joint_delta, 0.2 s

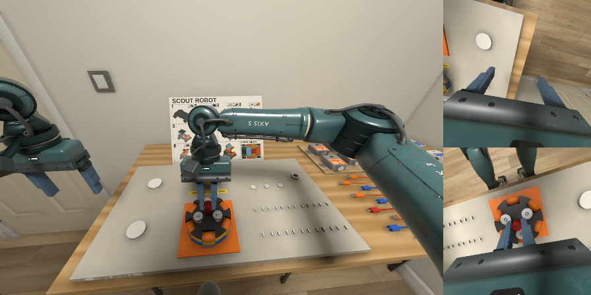R joints 100 14 -91 95 -64 92 -97, 360 12 107, -28 1 -96, 4 100 0, 18. L joints 109 71 -90 114 -77 104 -134, 385 323 158, 0 0 -100, -1 100 0, 90. Torso joints 296. Base. Head -4 32. Camera 119 -6 426, 84 -6 -53, -7 -100 0

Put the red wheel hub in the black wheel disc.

R501509498508502485546493 B500500500 E501501
